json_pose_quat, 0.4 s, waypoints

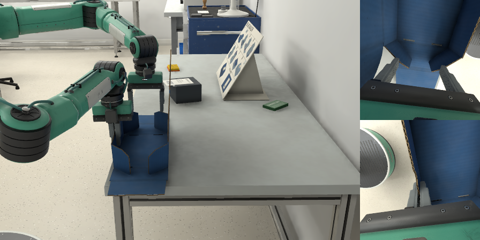R 554 -44 830, 3 1 -100, 100 1 3, 3. L 633 143 866, 0 -1 -100, -100 1 0, 90. Base. Camera 750 -1179 1349, 0 93 -37, 100 0 -1
{"right": {"position": [0.554, -0.044, 0.830], "rotation": [0.007, 0.704, 0.710, 0.012], "gripper": 0.003}, "left": {"position": [0.633, 0.143, 0.866], "rotation": [0.001, 0.704, -0.710, 0.003], "gripper": 0.090}, "base": [0.000, 0.000, 0.000]}

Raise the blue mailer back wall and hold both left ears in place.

{"right": {"position": [0.555, -0.044, 0.832], "rotation": [0.006, 0.706, 0.708, 0.008], "gripper": 0.039}, "left": {"position": [0.633, 0.144, 0.863], "rotation": [0.005, 0.705, -0.709, -0.002]}}
